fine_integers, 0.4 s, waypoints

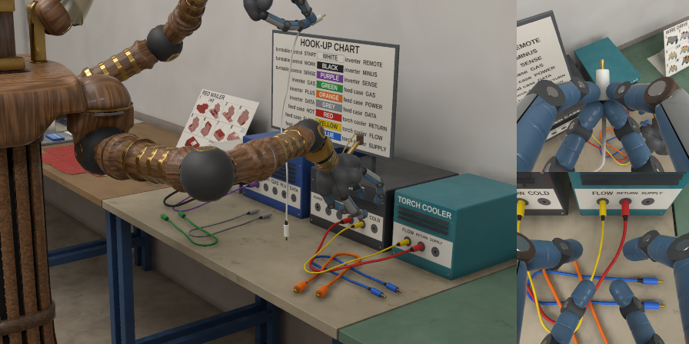R 670 -537 205, 67 0 -74, -52 -71 -48, 47, tips 0 -42 179, 42 0 179, 0 24 179, -25 0 179. L 626 -349 664, 75 -43 -50, -5 -79 61, 8, tips 0 19 180, 17 0 180, 4 -8 173, -8 5 173. Base. Camera -699 -1925 821, 58 77 -26, 80 -60 1
66951,-53698,20503,-24936,10267,-9585,4686,0,-4214,17885,4190,5,17874,4,2433,17854,-2518,-23,17863,62635,-34858,66389,22750,3006,10572,757,0,1877,17950,1738,-28,17972,352,-841,17263,-819,517,17333,0,0,0

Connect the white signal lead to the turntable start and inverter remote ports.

66944,-53690,20513,-24936,10267,-9583,4718,0,-4220,17884,4215,5,17879,18,2442,17847,-2527,-41,17793,62632,-34854,66397,22751,3005,10572,0,0,1581,17773,1268,-20,17769,-114,38,16668,251,83,16595,-5,1,0
